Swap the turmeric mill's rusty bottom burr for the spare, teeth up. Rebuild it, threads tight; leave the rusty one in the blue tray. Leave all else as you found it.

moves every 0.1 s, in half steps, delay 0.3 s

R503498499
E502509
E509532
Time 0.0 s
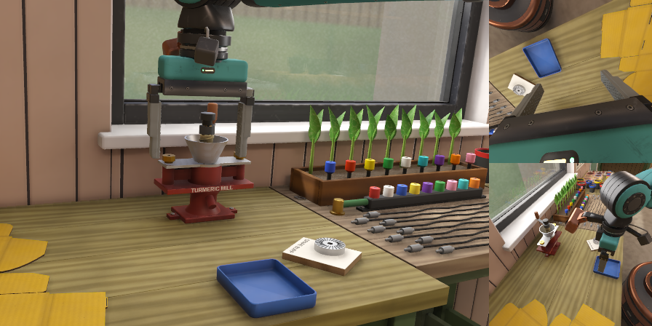C514 R489543430500600500406500467110

E518566
E528601
E536630
E540646
E541648
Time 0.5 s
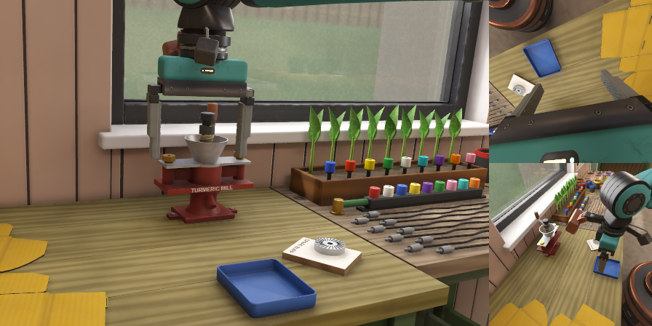C514 R489543430500600500406500467110

E537634
E530608
E519571
hold
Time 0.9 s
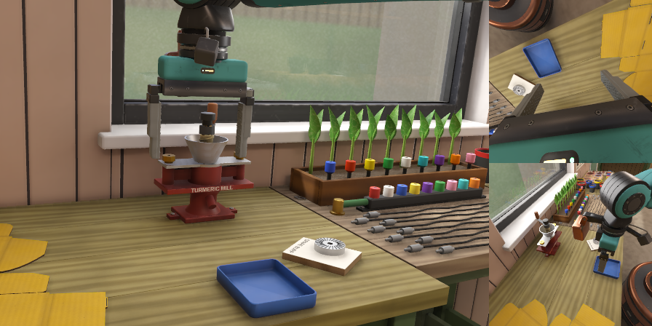C514 R489543430500600500406500467110

hold
hold
hold
hold
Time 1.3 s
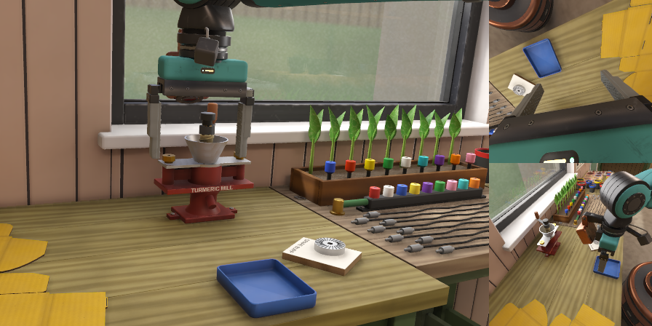C514 R489543430500600500406500467110

hold
R502478511500498500460
R503460529500498500460
R501442562500496500460
R499436591500496500469
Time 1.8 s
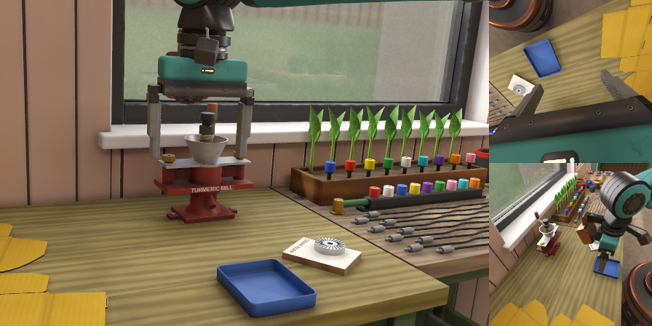C514 R489543430500600500406500467102

R498440616500494500500
R497446633
R500452641502494501500
R500456644
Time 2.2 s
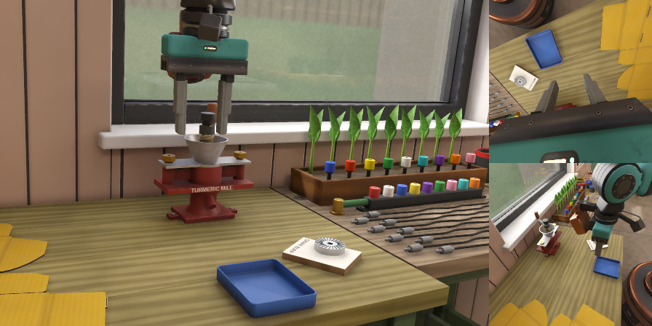C514 R489534442500600500407500464049

R499462644502494501500
R500466644500494500500
R499470644500494500500
R499472645
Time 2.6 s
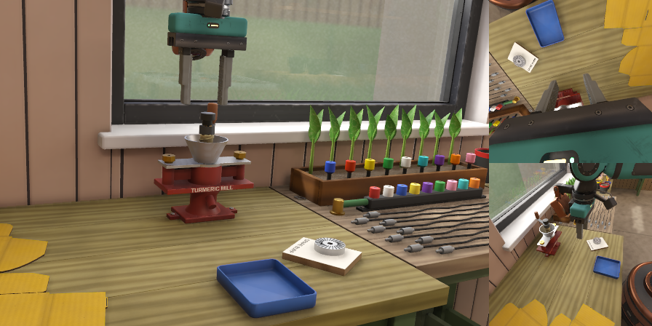C514 R488527464500600500408500462049

R498474645502496501500
R499478646502494501500
R500484647
R500490645500494500500
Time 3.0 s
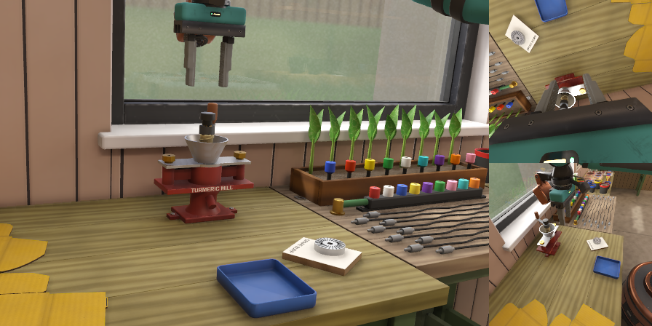C514 R488523487500600500409500459049

R499498634500494500500
R500506617
R499512586500494500500
R501516556
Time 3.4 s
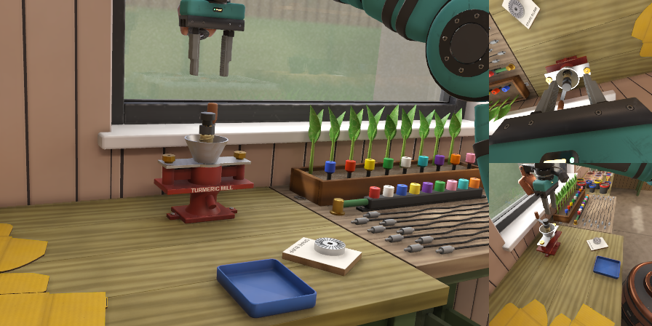C514 R487521510500600500410500457049

R502514528
hold
hold
hold
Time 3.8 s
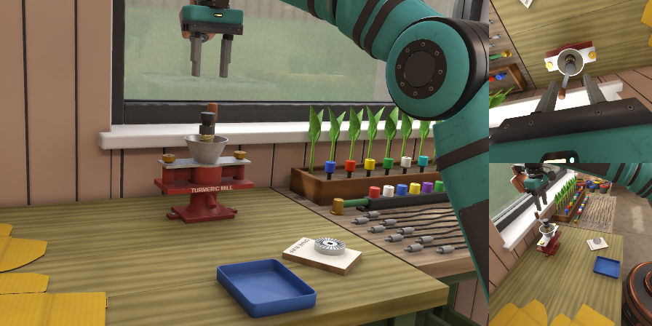C514 R487523521500600499411499454049

hold
hold
R503496499
R505494498
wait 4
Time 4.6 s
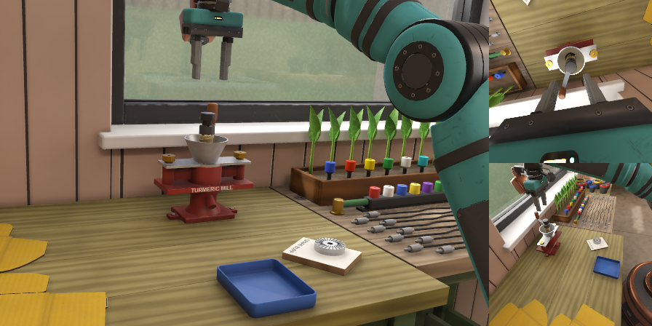C514 R487524522500600500411500454049

R502502496500542500500
R502508496500584500500
R502514496501620498500
R503518497503634499500
R503520496502638498500
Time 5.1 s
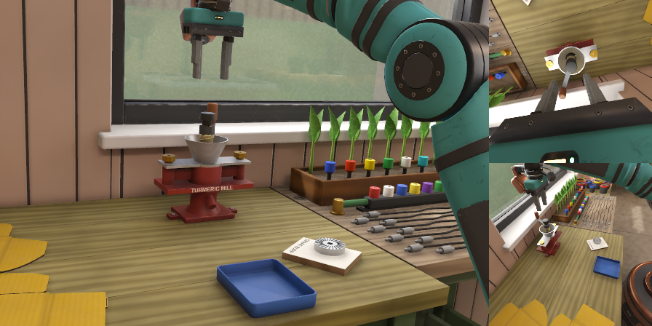C514 R487524522500600500408500462049

R502520496500640500500
R501520496500640500500
R500522496500640500500
R502524496500640500500
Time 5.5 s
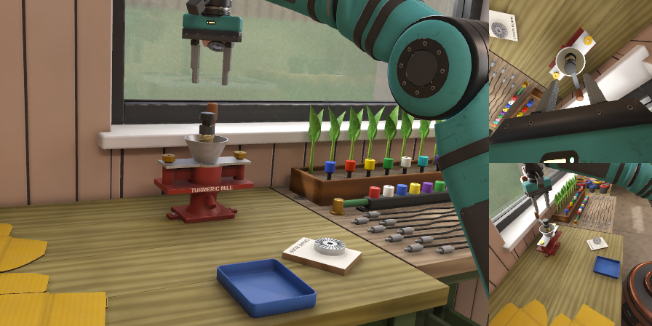C514 R487527521500600500405500530049

R503524494500640500500
R503526495500640500500
R502530496500638500500
R501540496500628500500
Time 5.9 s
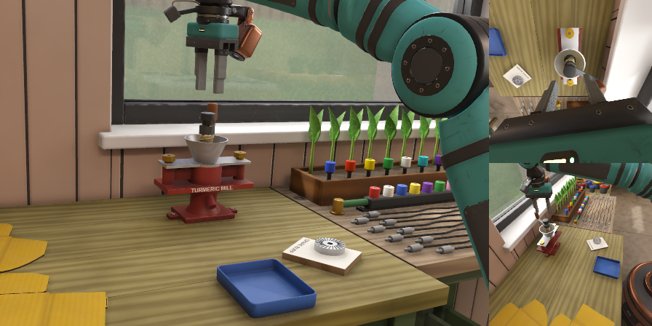C514 R487531521500600500451500587049

R502550496500610500500
R502552498500576500500
R503546497
R502532499
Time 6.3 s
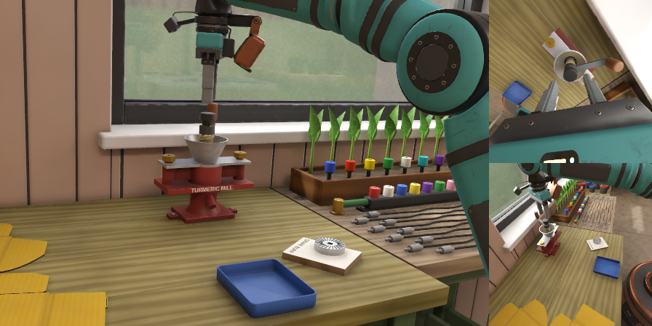C514 R487536520500600500522500598049

hold
hold
R504498498
hold
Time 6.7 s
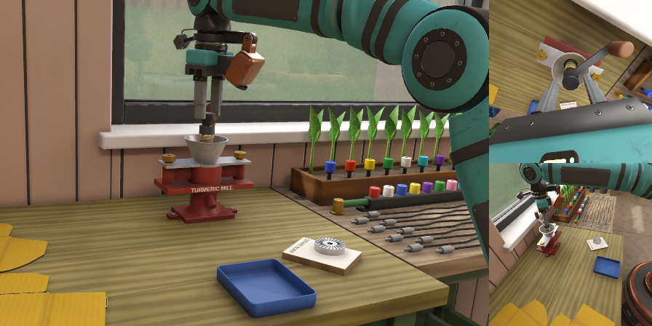C514 R487544520500600500545500589049

hold
R504496498500500500460
R502496499500500500460
R502496499500500500460
hold
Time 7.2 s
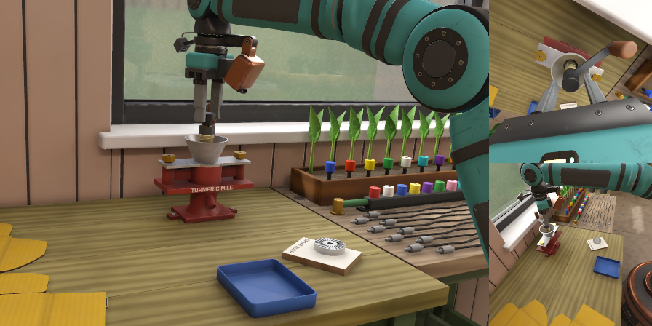C514 R487544520500600500545500589041

R502496499500476500500
R502496499500434500500
R502496499500390500500
R502496499500362500500
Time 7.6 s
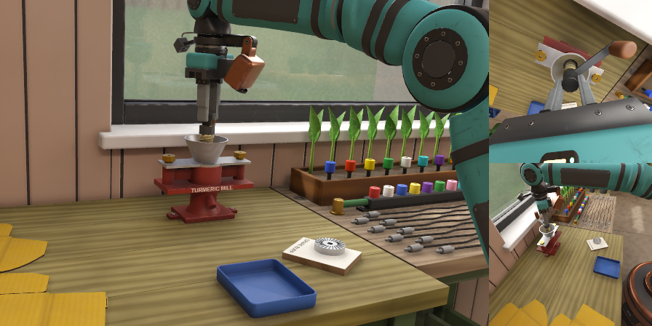C514 R487544520500600500544500590029

R501496498500352500500
R502496498500350500500
R502496498500350500500
R501496496500350500500
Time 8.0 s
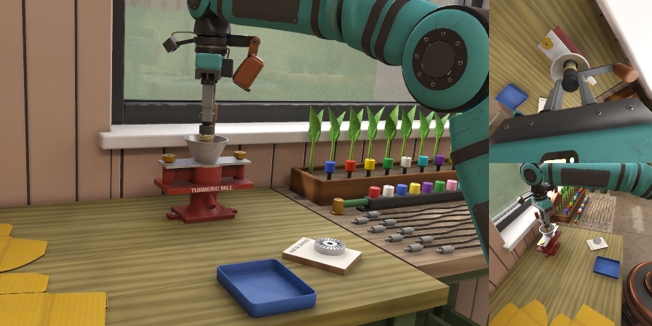C514 R487544520501600500483500599029

R502496497500350500500
R503496497500350500500
R502496496500350500500
R503496497500350500500
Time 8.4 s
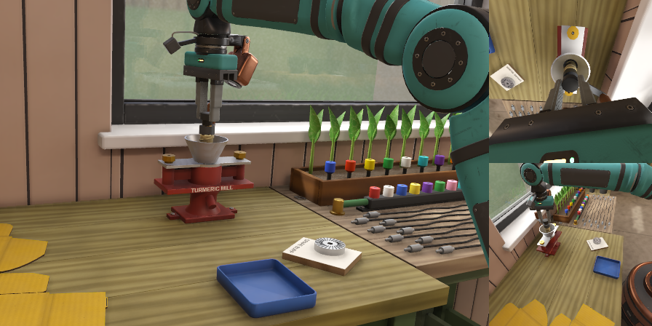C514 R487544521501600500418500557029

R504496497500350500500
R502496496500350500500
R503496496500352500500
R503496497500352500500
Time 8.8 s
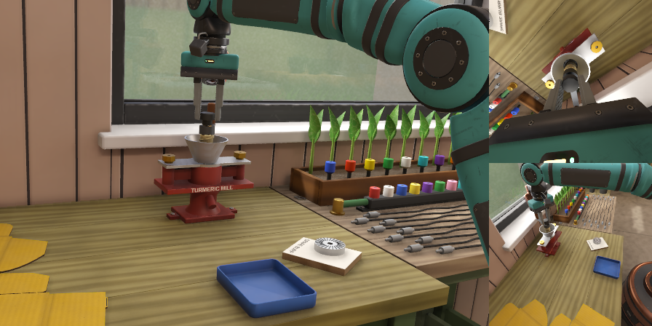C514 R487544521500600501402500480029

R502496497500352500500
R503496497500350500500
R503496498500350500500
R503496497500350500500
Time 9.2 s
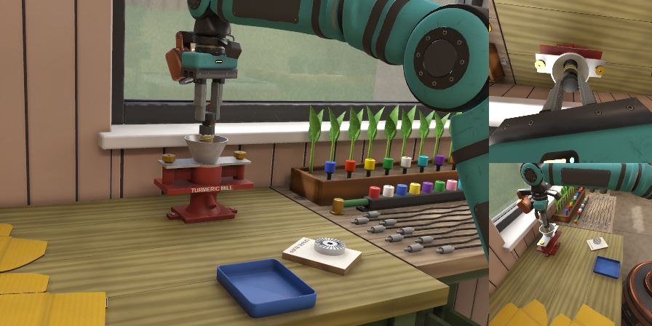C514 R487544521500600501446500416029

R504496497500350500500
R504496498500350500500
R503496497500350500500
R503496497500350500500
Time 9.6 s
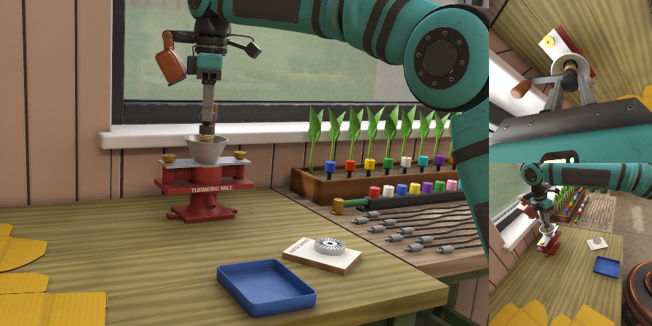C514 R487544520500600500523500403029

R504496498500350500500
R503496497500350500500
R503496498500350500500
R504496499500350500500
